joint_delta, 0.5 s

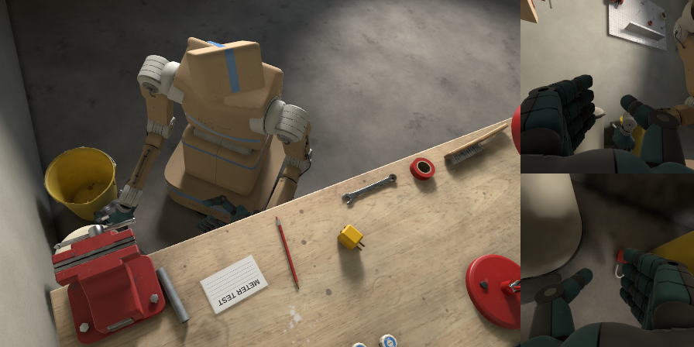R joints 15 8 94 -17 -65 129, 505 -351 98, 32 -34 -88, -48 -86 15, 54, tips 0 -42 181, 43 39 184, 14 39 184, -14 39 184, -43 39 184. L joints 2 11 104 132 -75 -21, 417 75 457, 31 -84 44, -94 -34 0, 50, tips 0 39 180, 43 -36 184, 14 -36 184, -14 -36 184, -43 -36 184. Torso joints 28. Camera 916 290 1707, -51 -7 -86, -34 93 13

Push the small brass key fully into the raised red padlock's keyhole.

R501502493501506502499t500500500i500501501m500501501r500501501l500501501 L500500499500499500499t500500500i500500500m500500500r500500500l500500500
